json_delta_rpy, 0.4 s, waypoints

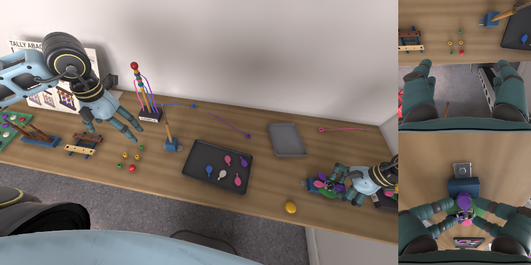R 429 -401 25, 0 31 -95, -100 1 0, 30, tips 19 -23 109, 19 22 108, -19 22 109, -19 -22 109. L 347 322 244, 0 0 -100, 0 -100 0, 112, tips 19 66 131, 19 -66 131, -19 -66 131, -19 66 131. Base. Camera 123 17 644, 56 14 -82, 24 -97 0

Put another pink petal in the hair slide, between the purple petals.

{"right": {"position": {"x": -0.1, "y": 25.5, "z": 28.5}, "rotation": {"roll": 0.0, "pitch": 0.0, "yaw": 9.1}, "thumb": {"thumb_x": 0.0, "thumb_y": -0.4, "thumb_z": 0.0}, "index": {"index_x": 0.0, "index_y": 0.0, "index_z": -0.2}, "middle": {"middle_x": 0.0, "middle_y": 0.5, "middle_z": -0.1}, "ring": {"ring_x": 0.0, "ring_y": -0.5, "ring_z": -0.1}}, "left": {"rotation": {"roll": -0.1, "pitch": 0.0, "yaw": 0.0}}, "base": {"forward": -0.1, "left": 0.0, "turn_left": 0.0}}
